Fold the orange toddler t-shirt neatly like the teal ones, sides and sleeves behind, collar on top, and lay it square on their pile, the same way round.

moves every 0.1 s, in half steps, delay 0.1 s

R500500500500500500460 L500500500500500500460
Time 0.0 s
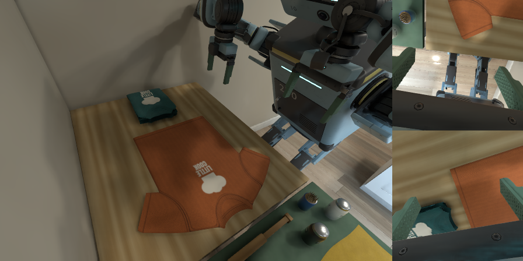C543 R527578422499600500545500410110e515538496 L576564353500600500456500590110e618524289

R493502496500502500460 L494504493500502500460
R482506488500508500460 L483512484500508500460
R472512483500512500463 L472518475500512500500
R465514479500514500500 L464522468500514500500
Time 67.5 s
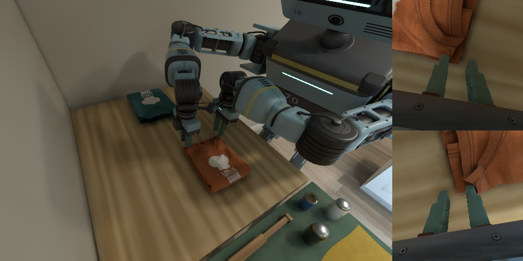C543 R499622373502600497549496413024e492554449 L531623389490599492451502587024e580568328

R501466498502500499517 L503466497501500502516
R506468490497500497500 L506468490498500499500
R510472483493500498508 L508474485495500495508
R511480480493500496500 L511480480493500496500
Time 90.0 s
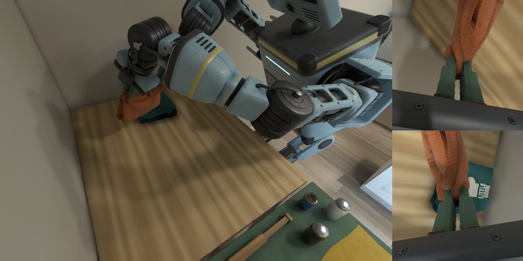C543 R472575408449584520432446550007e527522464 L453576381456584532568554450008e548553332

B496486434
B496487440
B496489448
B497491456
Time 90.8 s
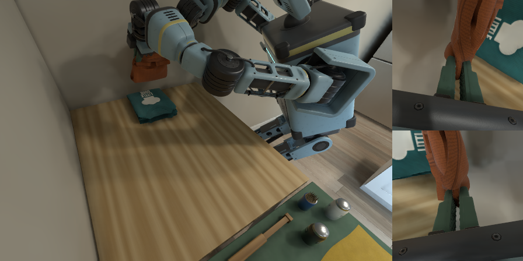C543 R473575463457584534449446567007e542522504 L446576442467584543551554433008e522553371

hold
hold
hold
hold
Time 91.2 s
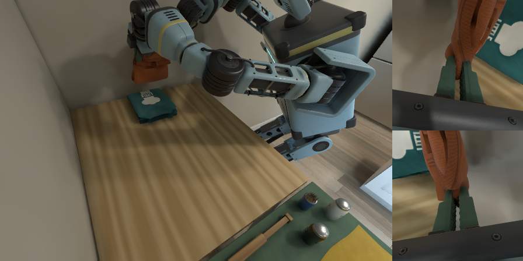C543 R473575462457583534449446567007e543522504 L446576442467584543551554433008e522553372

hold
hold
hold
hold
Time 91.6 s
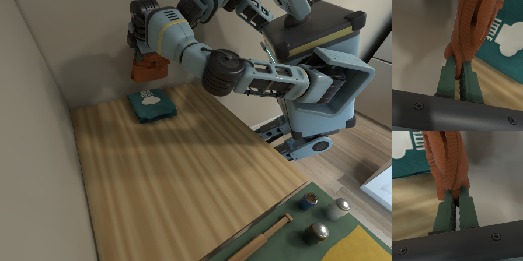C543 R473575463457583534449446567007e543522504 L446576442467584543551554433008e522553372

hold
hold
hold
hold
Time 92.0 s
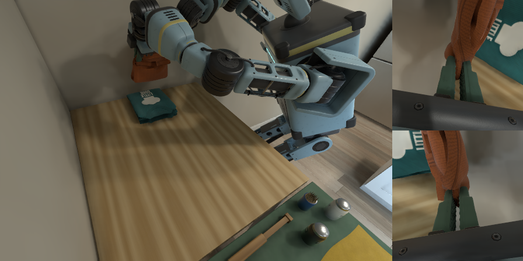C543 R473575463457583534449446567007e543522504 L446576442467584543551554433008e522553372

hold
hold
hold
hold
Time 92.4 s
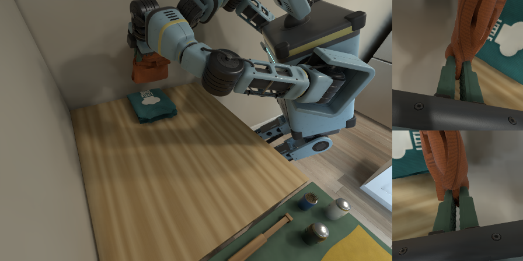C543 R473575463457583534449446567007e543522504 L446576442467584543551554433008e522553372

hold
hold
hold
hold
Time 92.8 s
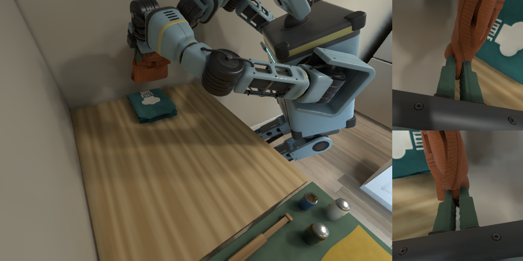C543 R473575463457583534449446567007e543522504 L446576442467584543551554433008e522553372

hold
hold
hold
hold
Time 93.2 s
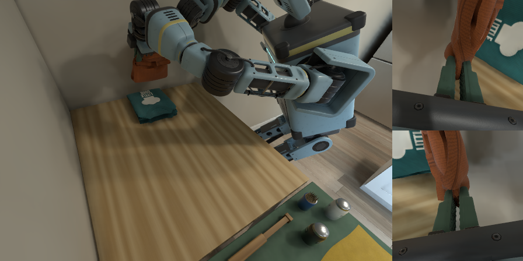C543 R473575463457583534449446567007e543522504 L446576442467584543551554433008e522553372

hold
hold
hold
hold
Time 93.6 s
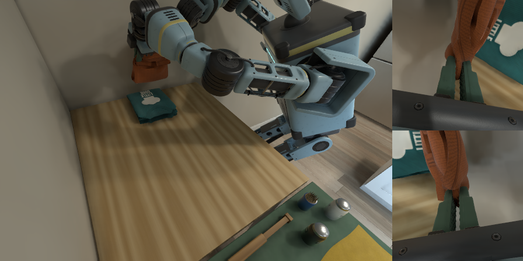C543 R473575463457583534449446567007e543522504 L446576442467584543551554433008e522553372

hold
hold
hold
hold
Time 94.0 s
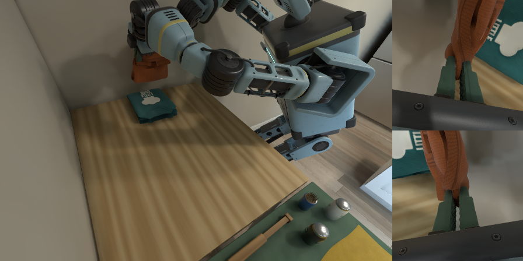C543 R473575463457583534449446567007e543522504 L446576442467584543551554433008e522553372

hold
hold
hold
hold
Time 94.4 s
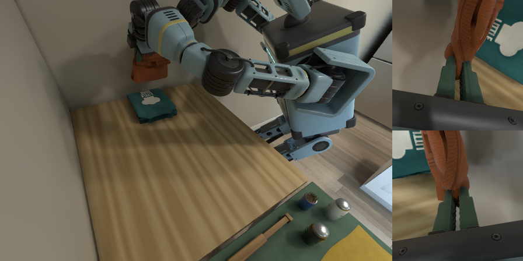C543 R473575463457583534449446567007e543522504 L446576442467584543551554433008e522553372

hold
hold
hold
hold
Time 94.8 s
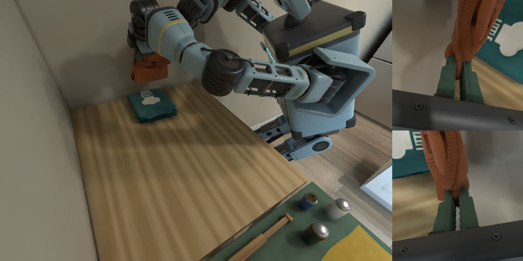C543 R473575463457583534449446567007e543522504 L446576442467584543551554433008e522553372

hold
hold
hold
hold
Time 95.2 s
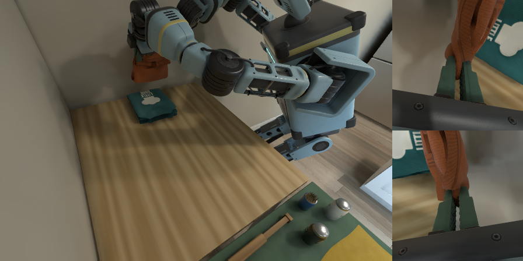C543 R473575463457583534449446567007e543522504 L446576442467584543551554433008e522553372

hold
hold
hold
hold
hold
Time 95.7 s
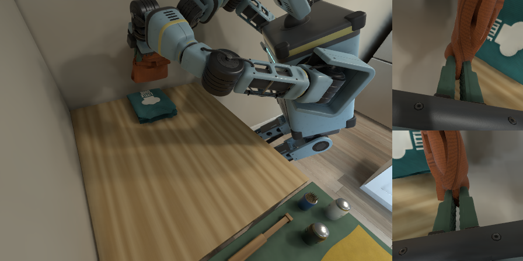C543 R473575463457583534449446567007e543522504 L446576442467584543551554433008e522553372

hold
hold
hold
hold
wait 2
